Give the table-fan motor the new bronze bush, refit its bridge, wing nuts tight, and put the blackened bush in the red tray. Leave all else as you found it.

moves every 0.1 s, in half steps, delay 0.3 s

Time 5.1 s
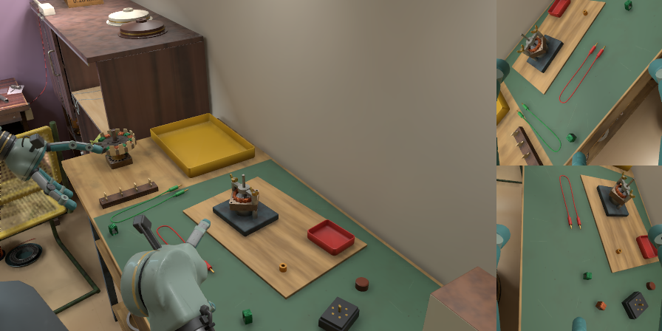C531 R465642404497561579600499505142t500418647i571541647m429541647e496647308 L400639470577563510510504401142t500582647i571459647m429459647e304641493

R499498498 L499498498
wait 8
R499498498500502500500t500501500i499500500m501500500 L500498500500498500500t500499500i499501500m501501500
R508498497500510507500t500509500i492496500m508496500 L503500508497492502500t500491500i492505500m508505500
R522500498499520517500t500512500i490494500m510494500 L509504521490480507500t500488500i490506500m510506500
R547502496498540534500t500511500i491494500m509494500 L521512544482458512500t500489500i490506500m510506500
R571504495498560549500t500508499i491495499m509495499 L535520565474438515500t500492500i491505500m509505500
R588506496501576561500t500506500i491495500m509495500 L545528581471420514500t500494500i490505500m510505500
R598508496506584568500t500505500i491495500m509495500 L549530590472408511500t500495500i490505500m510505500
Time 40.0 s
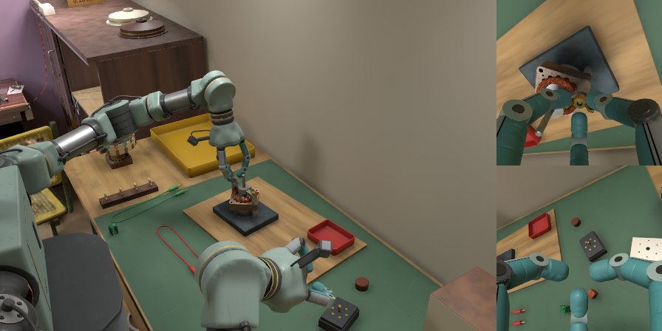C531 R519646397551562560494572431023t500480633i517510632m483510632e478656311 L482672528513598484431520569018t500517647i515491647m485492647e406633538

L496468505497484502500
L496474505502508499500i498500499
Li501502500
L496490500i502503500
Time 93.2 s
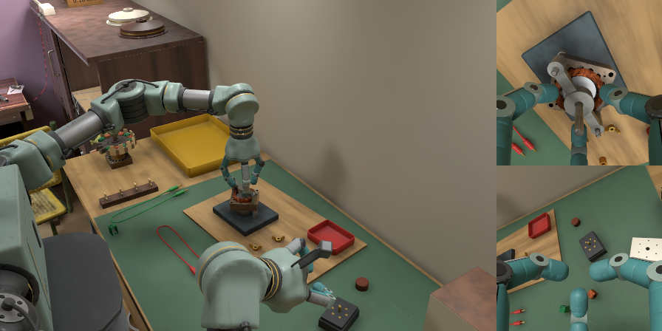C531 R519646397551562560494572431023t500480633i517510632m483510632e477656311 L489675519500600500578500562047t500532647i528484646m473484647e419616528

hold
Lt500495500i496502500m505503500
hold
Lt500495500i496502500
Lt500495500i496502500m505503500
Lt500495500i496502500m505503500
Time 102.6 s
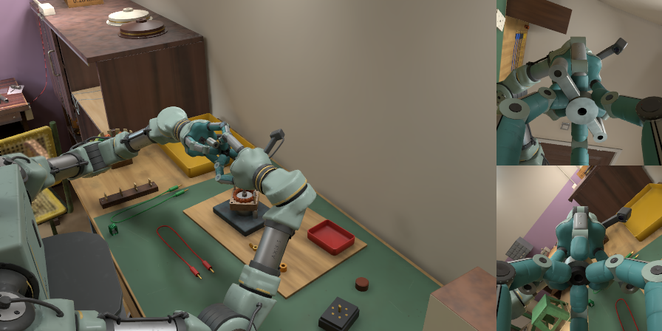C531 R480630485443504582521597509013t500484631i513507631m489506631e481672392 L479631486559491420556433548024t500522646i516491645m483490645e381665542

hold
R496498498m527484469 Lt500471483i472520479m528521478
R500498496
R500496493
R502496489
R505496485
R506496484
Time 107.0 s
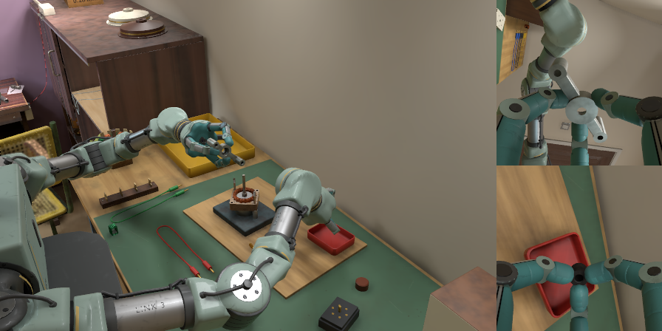C531 R540682490536574557593470481012t500485632i513508632m489506632e487651394 L479631486559491420556433548024t500522646i516491646m482490645e381665542

R493510500
R492524503
R491536504
R492540503
R494538499e495516508
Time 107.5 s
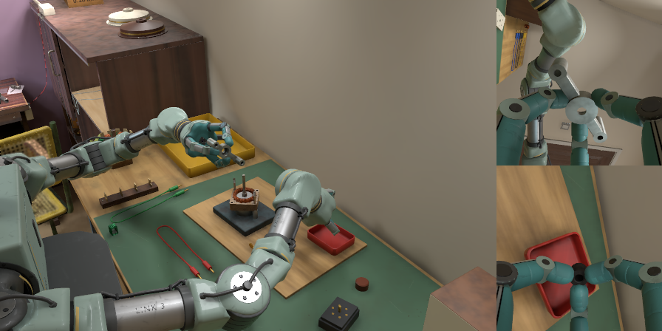C531 R540683490536574557593470481012t500485632i513508632m489506632e487651394 L479631486559491420556433548024t500522646i516491646m482490645e381665542

R496534498i472481466m528485469e497508502
R498522497
hold
hold
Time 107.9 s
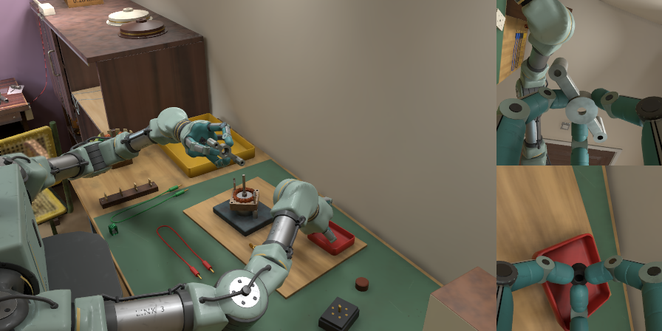C531 R539691491536574557593470481012t500485632i513508632m489506632e486655394 L479631486559491420556433548024t500522646i516491646m482490645e381665542

hold
Ri470483465m525483471
hold
Rt500513491i482490485m515490487
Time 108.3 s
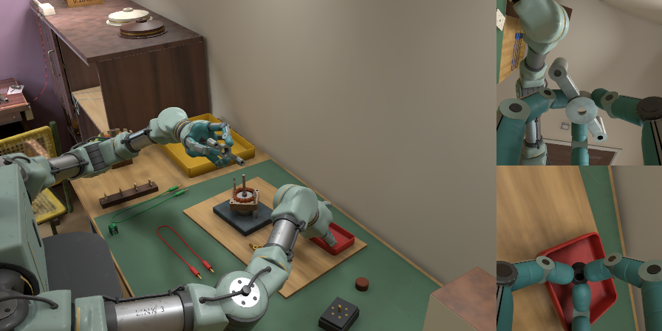C531 R539692491536574557593470481012t500485632i514505633m491508632e486655394 L479631486559491420556433548024t500522646i516491646m482490645e381665542

Rt500501500i499500500m501500500
Rt500498500i501501500m499501500
Rt500497500i503502500m498502500
Rt500496499i504502500m496502499
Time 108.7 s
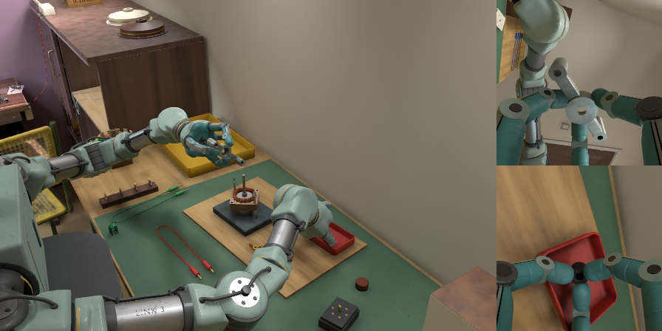C531 R539692491536574557593470481012t500485632i514505633m491508632e486655394 L479631486559491420556433548024t500522646i516491646m482490645e381665542

Rt500496500i504503500m494503500 Lt500469481m526523479
Ri502503500m494502500
Rm495501501
Ri499502500m497500501
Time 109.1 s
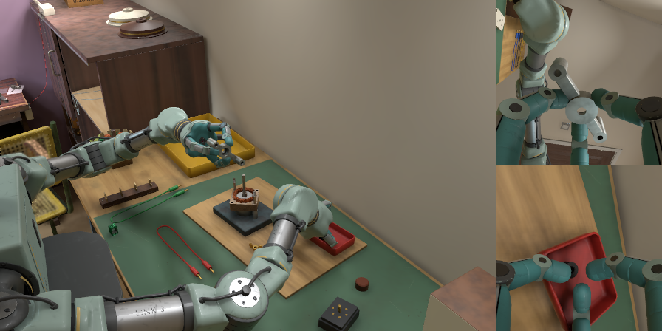C531 R539692491536574557593470481018t500482632i517507633m489509632e486655394 L479631486559491420556433548024t500522646i516491646m482490645e381665542

hold
R498488497
R498474497
R492458491496502505500
R480450480490504511500 Li474520481
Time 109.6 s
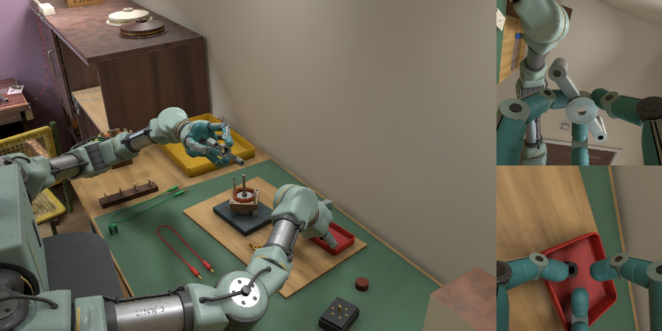C531 R539692491536574557593470481024t500480632i517510633m483510633e486655394 L479631486559491420556433548024t500522646i516491646m482491645e381665542

R459458462478508521500
R437480439462514534500
R417500423452518543500
R408512412443522549500
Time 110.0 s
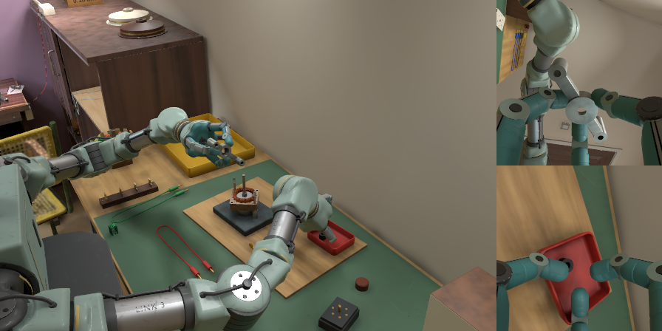C531 R538686489534577554594472480024t500480632i517510633m483510633e488651394 L479631486559491420556433548024t500522646i516491646m482491645e381665542

R408516412442524547500
R410516415443524544500
R426518429452520536500e488474534
R446522449466514524500e490498528
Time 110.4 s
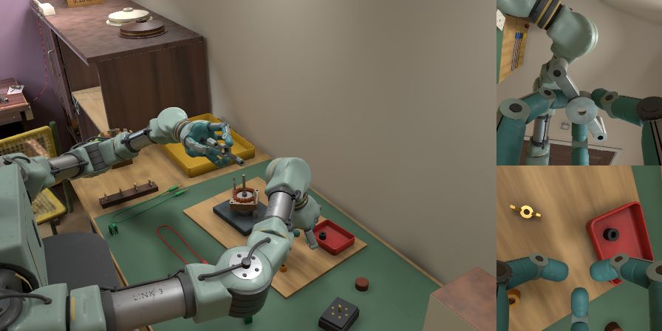C531 R525687476518594529596489476024t500480632i517510633m483510633e489641393 L479631486559491420556433548024t500522646i516491646m482491645e381665542

R469522470479508516500e489510519
R485516484e494506516
R493506493e495500515
Re495504508
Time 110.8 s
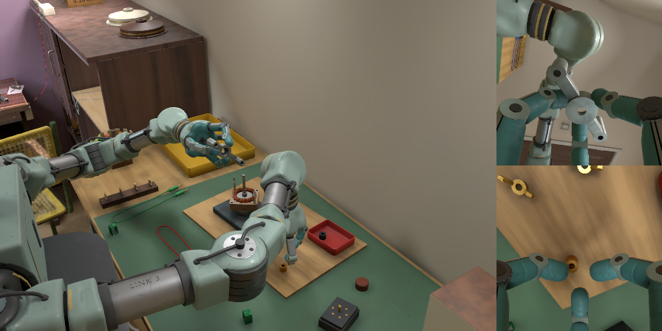C531 R513692465501600502594499467024t500480632i517510633m483510633e488636397 L479631486559491420556433548024t500522646i516491646m482491645e381665542

hold
hold
hold
R498506497
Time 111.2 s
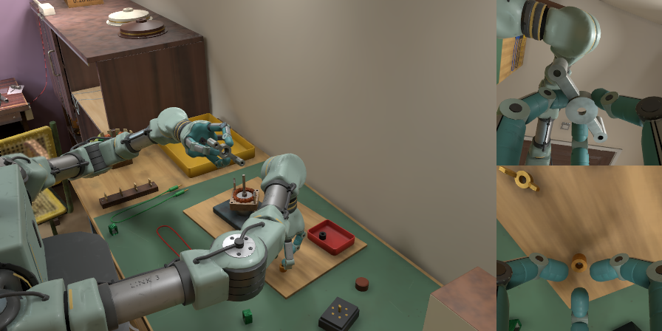C531 R512693464500600500594500466024t500480632i517510633m483510633e488636397 L479631486559491420556433548024t500522646i516491646m482491645e381665542

R498514497
R498524494
R498526494
R500526496
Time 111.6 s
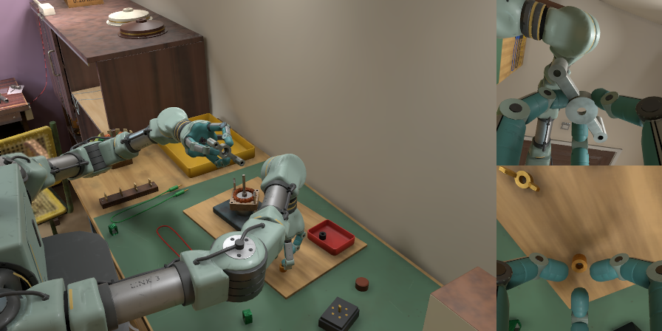C531 R512694464500600500594500466024t500480632i517510633m483510633e488638398 L479631486559491420556433548024t500522646i516491646m482491645e381665542

R498522497
R498514497
R498506497
hold
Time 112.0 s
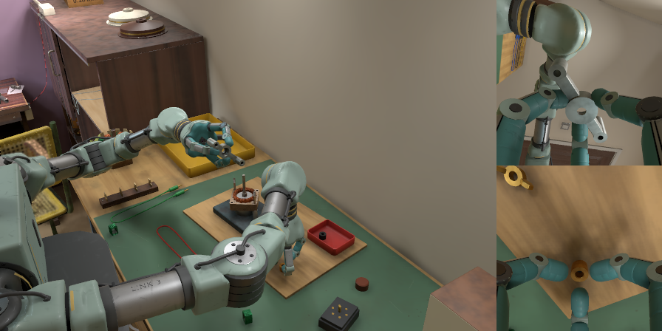C531 R512698464500600500594500466024t500480632i517510633m483510633e488640397 L479631486559491420556433548024t500522646i516491646m482491645e381665542

hold
hold
Rt500505500i496498500m503497500
Ri496497500m504497500
Rt500505500i496497500m504497500
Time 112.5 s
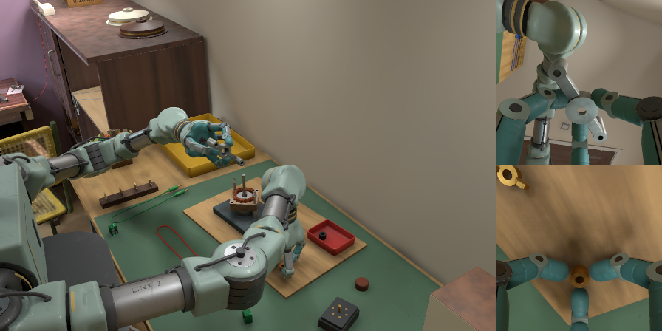C531 R512699464500600500594500466024t500480632i517510633m483510633e488641397 L479631486559491420556433548024t500522646i516491646m482491645e381665542

Rt500504500i495497500m505497500 Lt500469480i475520481m526522480
Rt500499500i499500500m501500500
Rt500504497i493496495m507496495
Rt500509493i487492489m513493489
Rt500513491i483490485m517490485
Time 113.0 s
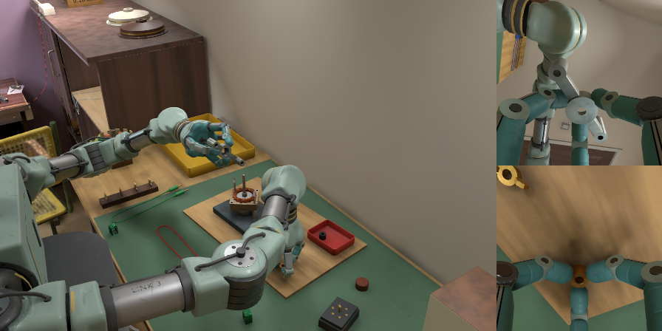C531 R512699464500600500594500466015t500485633i514508633m486508633e488641397 L479631486559491420556433548024t500522646i516491646m482491645e381665542

R499496498m516491487
R499484498t500511493i484490487
R496470498502500499500i485490487m517492487
R493452497508502505500
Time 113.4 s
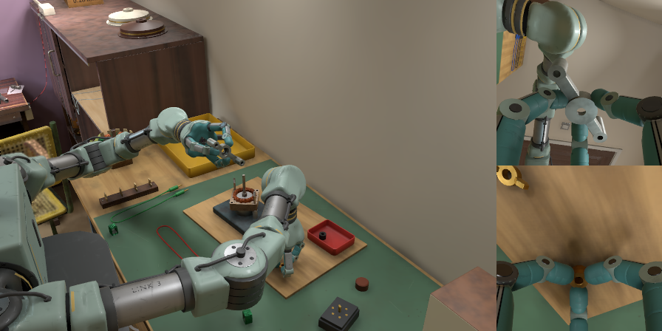C531 R512699464500600500594500466012t500486631i512507632m487506632e488641397 L479631486559491420556433548024t500522645i516490646m482490645e381665542

R487440499518506512500
R479422501531510523500
R472406501545514533500
R468394502552516540500
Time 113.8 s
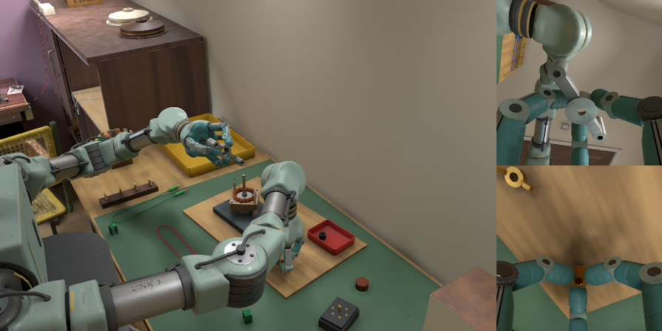C531 R512696464500600501594501466012t500486631i512508632m487506632e488639397 L479631486559491420556433548024t500522645i516490646m482490645e381665542

R464390504556518547500
R463390505558518549500e510544446
R463390505556516550500e502556456
R463390505555516552500i486489487m517493487e498560463
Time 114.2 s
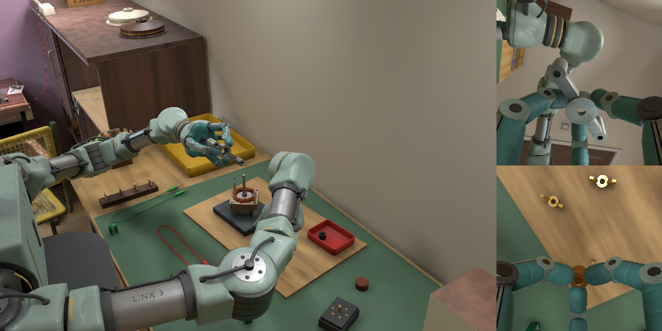C531 R507682465485596522590523462012t500486631i512508632m487506632e492638387 L479631486559491420556433548024t500522645i516490646m482490645e381665542

R463390505555514552500e494562475
R463392505554512554500e490564488
R461392506554510554500e483572499
R462394508553510556500
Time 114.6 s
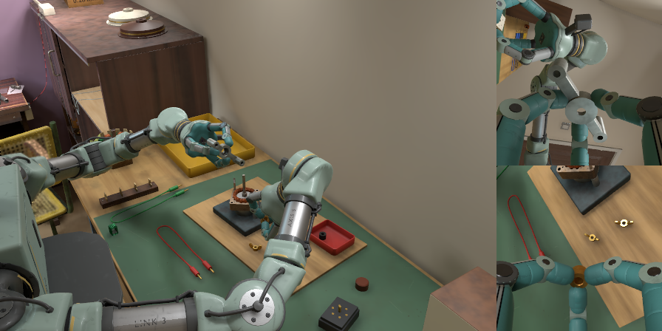C531 R501664468464577553575558467012t500486631i512508632m487506632e493646378 L479631486559491420556433548024t500522645i516490646m482490645e381665542

R460396509550508556500
R459408514545506552500
R459424522537502543500
R460446530527502530500
